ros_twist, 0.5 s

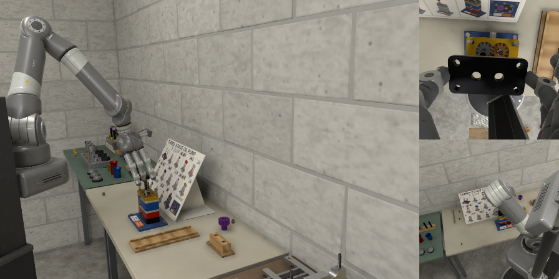R 416 -168 214, 17 -12 -98, -56 -83 0, 107, tips 0 -68 176, 30 95 176, 0 62 178, -30 95 176. Base. Camera -707 -1123 645, 86 47 -21, 48 -88 -3

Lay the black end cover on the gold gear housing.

twist: {linear: {x: 0.033, y: -0.040, z: -0.023}, angular: {x: 0.00, y: 0.00, z: 0.00}}
gripper: {position: 0.092}
thumb: {thumb_x: 0.000, thumb_y: 0.000, thumb_z: 0.000}
index: {index_x: 0.000, index_y: 0.000, index_z: 0.000}
middle: {middle_x: 0.000, middle_y: 0.000, middle_z: 0.000}
ring: {ring_x: 0.000, ring_y: 0.000, ring_z: 0.000}
cmd_vel: {linear: {x: 0.000, y: 0.000}, angular: {z: 0.000}}
